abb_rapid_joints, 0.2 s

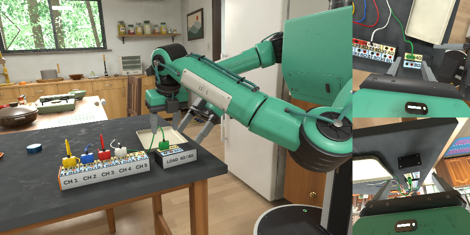R joints 71 23 -86 115 -151 84 -102, 588 16 78, 68 17 -71, -23 97 1, 110. L joints 62 17 -48 85 66 -99 155, 667 35 115, 7 -33 -94, -98 -22 0, 56. Torso joints 548. Camera 764 690 321, -19 -95 -26, -98 21 -5
T_ROB_R: MoveAbsJ [71.2,23.0,-85.8,114.7,-150.6,83.8,-101.8], vmax, fine, tool0;
T_ROB_R: g_MoveTo 110.0;
T_ROB_L: MoveAbsJ [61.9,16.5,-47.9,84.8,65.6,-98.7,155.1], vmax, fine, tool0;
T_ROB_L: g_MoveTo 55.7;
Set_torso [548.4];

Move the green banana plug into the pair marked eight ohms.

T_ROB_R: MoveAbsJ [69.9,22.6,-87.1,111.9,-152.2,80.8,-102.3], vmax, fine, tool0;
T_ROB_L: MoveAbsJ [61.0,16.6,-48.1,84.8,64.9,-97.9,155.1], vmax, fine, tool0;
